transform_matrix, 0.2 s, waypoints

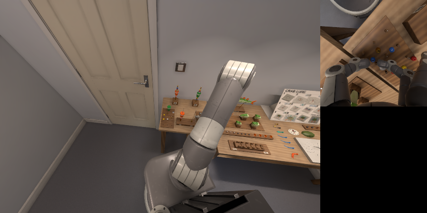R 350 -421 23, 4 2 -100, 94 33 5, 17, tips 0 -21 157, 30 125 157, 0 19 160, -30 125 157. Camera 13 134 871, 61 -18 -77, -29 -96 0
matrix: -0.331 0.942 0.045 0.350 0.944 0.331 0.016 -0.421 0.001 0.048 -0.999 0.023; gripper: 0.017; thumb: 0.000 -0.021 0.157; index: 0.030 0.125 0.157; middle: 0.000 0.019 0.160; ring: -0.030 0.125 0.157

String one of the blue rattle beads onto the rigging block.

matrix: -0.331 0.942 0.046 0.350 0.944 0.331 0.015 -0.422 -0.001 0.048 -0.999 0.012; thumb: 0.000 -0.022 0.157; index: 0.030 0.125 0.156
